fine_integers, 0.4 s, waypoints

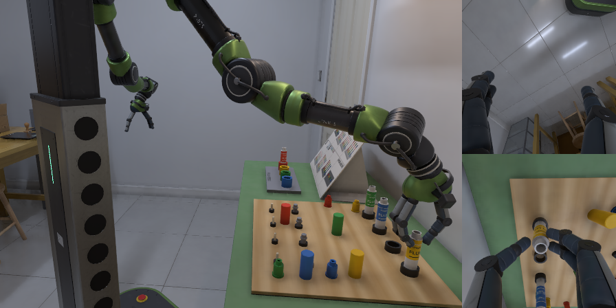R 266 -834 94, 0 0 -100, -71 71 0, 24, tips 0 -21 145, 12 19 147, -12 21 147. L 442 592 99, 0 0 -100, -100 0 0, 126, tips 0 75 145, 12 -74 147, -12 -74 147. Base. Camera -451 -983 433, 69 68 -26, 70 -71 2
26633,-83406,9443,-12023,29005,65,2399,0,-2114,14528,1152,1920,14703,-1151,2069,14676,44224,59188,9882,22202,-22201,-22,12610,0,7519,14542,1151,-7410,14652,-1152,-7410,14652,0,0,0

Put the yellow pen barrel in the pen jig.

26640,-83458,8753,-12023,29015,25,327,0,-1564,14528,1151,1164,14706,-1151,1437,14676,44219,59207,9881,22206,-22205,-5,12610,0,7519,14542,1152,-7410,14652,-1152,-7410,14652,-4,7,4
